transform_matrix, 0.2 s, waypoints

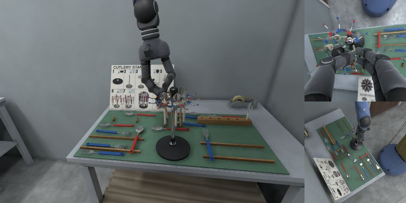R 618 -258 285, -8 -16 -98, 14 97 -17, 0, tips 0 -11 176, 15 9 178, -15 12 179. Base. Camera 76 -320 504, 88 16 -44, 15 -99 -5
matrix: -0.987 0.140 -0.080 0.618 0.152 0.975 -0.164 -0.258 0.055 -0.174 -0.983 0.285; gripper: 0.000; thumb: 0.000 -0.011 0.176; index: 0.015 0.009 0.178; middle: -0.015 0.012 0.179
base: 0.000 0.000 0.000

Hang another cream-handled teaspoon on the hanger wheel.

matrix: -0.987 0.140 -0.080 0.618 0.152 0.975 -0.164 -0.258 0.055 -0.173 -0.983 0.285; gripper: 0.007; thumb: 0.000 -0.015 0.177; index: 0.015 0.015 0.178; middle: -0.015 0.015 0.179
